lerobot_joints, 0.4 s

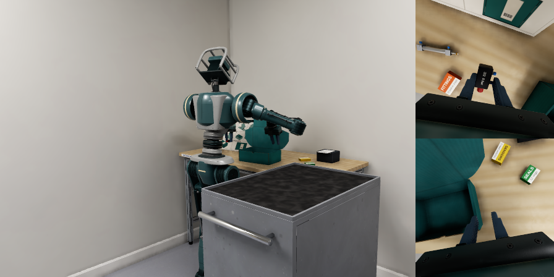R joints 55 47 -64 124 50 -92 65, 436 -170 158, 37 2 -93, 4 -100 -1, 30. L joints 79 48 -89 71 -95 81 -152, 545 348 116, 0 0 -100, 9 -100 0, 36. Torso joints 495. Base. Camera -1516 -1424 533, 71 69 -14, 70 -72 -3
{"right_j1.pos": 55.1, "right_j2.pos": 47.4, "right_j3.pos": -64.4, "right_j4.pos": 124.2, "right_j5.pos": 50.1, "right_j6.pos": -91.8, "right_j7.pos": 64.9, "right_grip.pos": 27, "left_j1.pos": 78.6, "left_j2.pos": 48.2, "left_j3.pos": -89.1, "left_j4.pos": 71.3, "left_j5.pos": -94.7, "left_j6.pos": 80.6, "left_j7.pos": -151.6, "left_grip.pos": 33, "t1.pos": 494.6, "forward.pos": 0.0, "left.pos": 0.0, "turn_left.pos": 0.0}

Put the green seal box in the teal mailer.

{"right_j1.pos": 56.9, "right_j2.pos": 50.0, "right_j3.pos": -64.1, "right_j4.pos": 122.4, "right_j5.pos": 54.4, "right_j6.pos": -88.7, "right_j7.pos": 52.1, "right_grip.pos": 65, "left_j1.pos": 78.5, "left_j2.pos": 48.2, "left_j3.pos": -89.1, "left_j4.pos": 71.3, "left_j5.pos": -94.8, "left_j6.pos": 80.6, "left_j7.pos": -151.5, "left_grip.pos": 24, "t1.pos": 494.7, "forward.pos": 0.1, "left.pos": -0.1, "turn_left.pos": 0.0}
